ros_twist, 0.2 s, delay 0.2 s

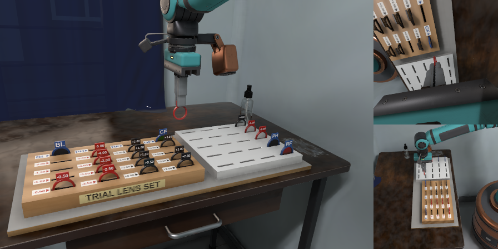R 706 48 139, 0 -1 -100, 100 1 0, 2. Camera 68 317 338, 85 -39 -35, -40 -92 4

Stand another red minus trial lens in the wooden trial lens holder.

twist: {linear: {x: -0.060, y: 0.223, z: -0.002}, angular: {x: 0.00, y: 0.00, z: 0.00}}
gripper: {position: 0.000}
